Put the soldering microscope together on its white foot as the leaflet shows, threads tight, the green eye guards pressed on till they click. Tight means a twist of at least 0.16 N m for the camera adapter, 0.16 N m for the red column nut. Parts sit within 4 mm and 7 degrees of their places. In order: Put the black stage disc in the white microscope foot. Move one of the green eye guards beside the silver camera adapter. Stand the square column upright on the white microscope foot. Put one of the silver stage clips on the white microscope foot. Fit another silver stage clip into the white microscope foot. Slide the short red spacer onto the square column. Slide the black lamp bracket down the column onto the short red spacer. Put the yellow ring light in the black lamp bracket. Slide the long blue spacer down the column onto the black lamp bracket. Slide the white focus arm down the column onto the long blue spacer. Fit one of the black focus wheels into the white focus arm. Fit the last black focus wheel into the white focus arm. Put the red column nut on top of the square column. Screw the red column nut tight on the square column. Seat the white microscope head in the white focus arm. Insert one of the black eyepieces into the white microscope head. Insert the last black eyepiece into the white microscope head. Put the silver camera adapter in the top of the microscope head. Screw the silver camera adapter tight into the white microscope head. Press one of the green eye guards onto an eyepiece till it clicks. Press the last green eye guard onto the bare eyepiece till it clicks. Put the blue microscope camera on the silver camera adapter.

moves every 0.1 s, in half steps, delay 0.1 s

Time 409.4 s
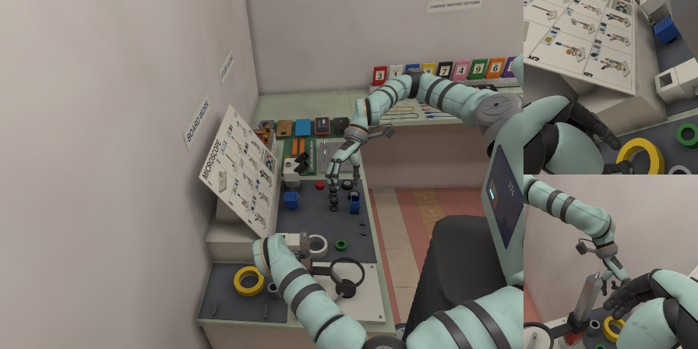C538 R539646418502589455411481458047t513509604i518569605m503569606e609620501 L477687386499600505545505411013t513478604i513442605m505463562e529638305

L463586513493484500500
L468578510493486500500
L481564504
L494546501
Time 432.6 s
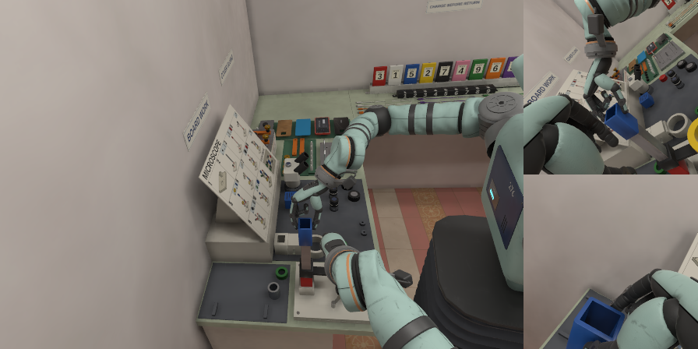C538 R508655389492590457401497513016t514519604i513559605m505538553e572633468 L518640353494596526520527406015t513480604i512441605m506464562e558609255

R501574502
R501572502
R503560501
R502544503
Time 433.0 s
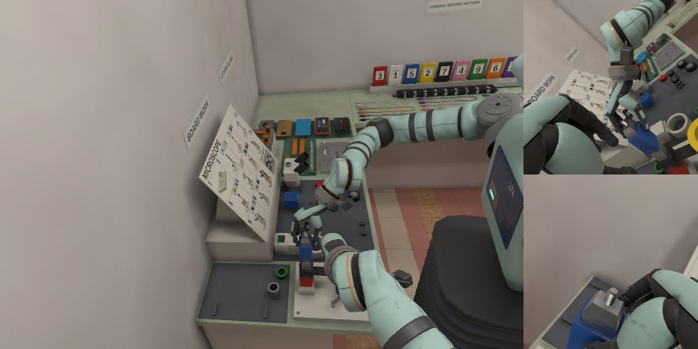C538 R507669389492590457401497513016t514519604i513559605m505538553e574641467 L518640353494596526520527406015t513480604i512441605m506464562e558609255

R502532503
R503522501
R503512501
R503508501
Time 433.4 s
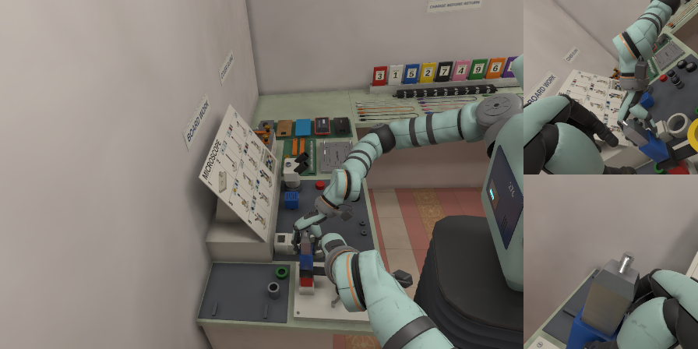C538 R507677389492590457401497513016t514519604i513559605m505538553e576646467 L518640352494596526520527406015t513480604i512441605m506464562e558609255

hold
hold
hold
hold
R504498502t501510498i501490498
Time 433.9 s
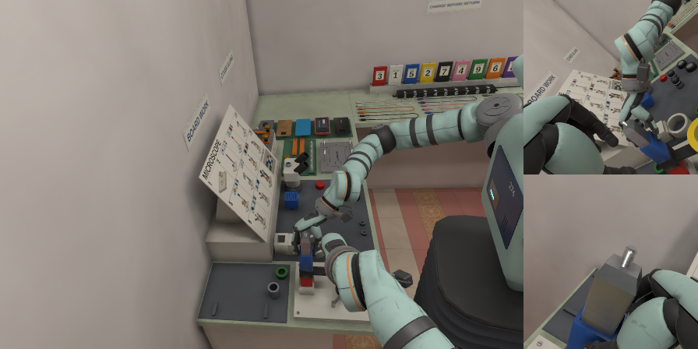C538 R507677389492590457401497513016t514519604i513559605m505538553e577647466 L518640352494596526520527406015t513480604i512441605m506464562e558609255

R504496502t500501500i500500501
Rt500499500i500501500
Rt500498500i500501500
Rt500498500i500501500
R502494503t500497500i500502500
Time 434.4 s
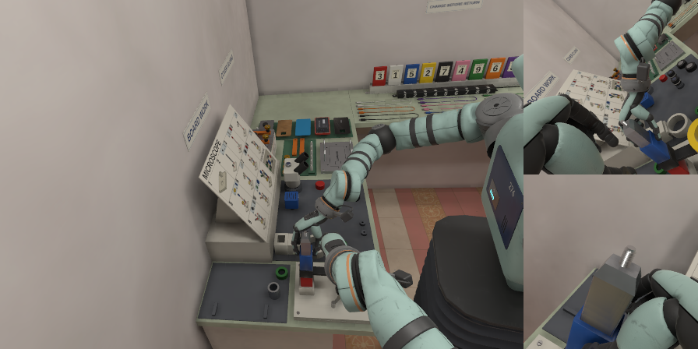C538 R507677389492590457401497513020t514517605i513561606m505538553e577647467 L518640352494596526520527406015t513480604i512441605m506464562e558609255

R504472514t499494500i500507500m500499503
R507448524i500506500m500500505
R509444527i499504500m500500505
R506454522t499499500m500500505
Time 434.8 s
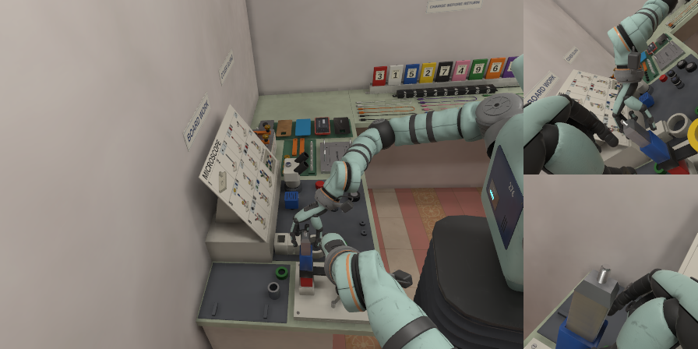C538 R508670392492590457401497513027t513512605i513567606m505537556e577644469 L518640352494596526520527406015t513480604i512441605m506464562e558609255

R504474514m500500504
Rm500499504
R503496501
hold
R503496501
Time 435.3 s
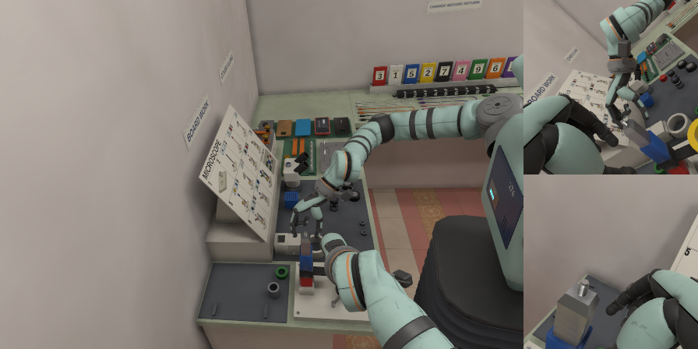C538 R508666395492590457401497513028t513511605i512567606m505536562e577640472 L518640352494596526520527406015t513480604i512441605m506464562e558609255

Rt500498500i501503500m500500504
Rt500491501i502510501m499504520
Rt500483500i504517500m498519535
Rt500481498i505518498m498546537
Ri502512497m499545524
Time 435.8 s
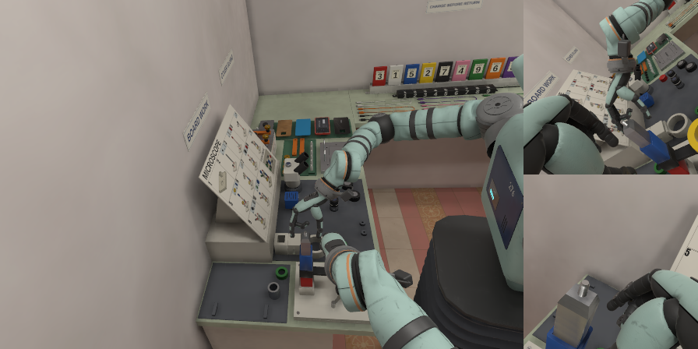C538 R508666395492590457401497513050t513500605i515581606m504544589e577640472 L518640353494596526520527406015t513480604i512441605m506464562e558609255

Rt500492498i502505498m500536508
Rm500518500
Rm500508500
hold
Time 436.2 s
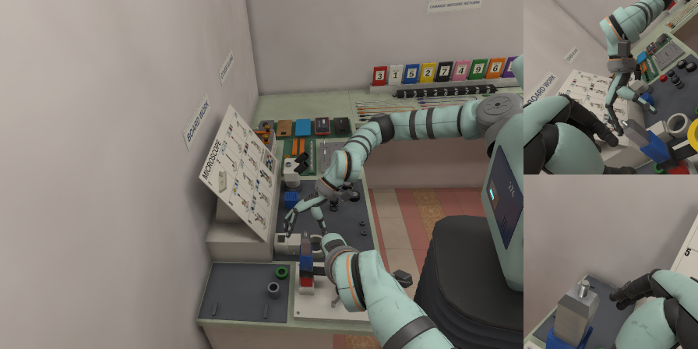C538 R508666395492590457401497513080t512489603i517586605m503588605e577640472 L518640352494596526520527406015t513480604i512441605m506464562e558609255

hold
R502470503505492504500t500503501i500499500m500497500
R501440506509482507500t500508502i500494500m500491500
R501420506512474509500t500512502i500492500m500488500
